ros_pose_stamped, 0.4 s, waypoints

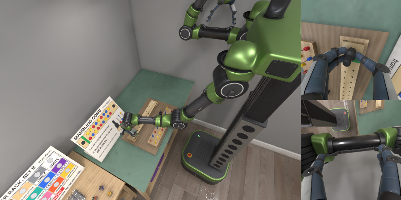R 260 -218 1526, 0 0 -100, 100 0 0, 126, tips 0 -75 146, 12 74 147, -12 74 147. L 586 444 855, -21 -2 -98, 97 12 -21, 20, tips 0 19 145, 12 -18 146, -12 -18 146. Base. Camera 77 759 1898, 42 -50 -76, -83 -55 -9
right_pose: {position: {x: 0.2600, y: -0.2184, z: 1.5257}, orientation: {x: -0.707, y: -0.707, z: 0.001, w: 0.000}}
right_gripper: {position: 0.1261}
right_thumb: {thumb_x: 0.0000, thumb_y: -0.0748, thumb_z: 0.1456}
right_index: {index_x: 0.0115, index_y: 0.0736, index_z: 0.1467}
right_middle: {middle_x: -0.0115, middle_y: 0.0736, middle_z: 0.1467}
left_pose: {position: {x: 0.5863, y: 0.4444, z: 0.8555}, orientation: {x: -0.659, y: -0.745, z: 0.078, w: 0.071}}
left_gripper: {position: 0.0198}
left_thumb: {thumb_x: 0.0000, thumb_y: 0.0187, thumb_z: 0.1445}
left_index: {index_x: 0.0115, index_y: -0.0180, index_z: 0.1462}
left_middle: {middle_x: -0.0115, middle_y: -0.0183, middle_z: 0.1462}
base: {forward: 0.0000, left: 0.0000, turn_left: 0.000}

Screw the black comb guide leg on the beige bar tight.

right_pose: {position: {x: 0.2602, y: -0.2185, z: 1.5257}, orientation: {x: -0.707, y: -0.707, z: 0.002, w: 0.000}}
left_pose: {position: {x: 0.5856, y: 0.4422, z: 0.8552}, orientation: {x: -0.906, y: -0.410, z: 0.044, w: 0.097}}
left_gripper: {position: 0.0049}
left_thumb: {thumb_x: 0.0000, thumb_y: 0.0116, thumb_z: 0.1419}
left_index: {index_x: 0.0115, index_y: -0.0109, index_z: 0.1442}
left_middle: {middle_x: -0.0115, middle_y: -0.0113, middle_z: 0.1442}
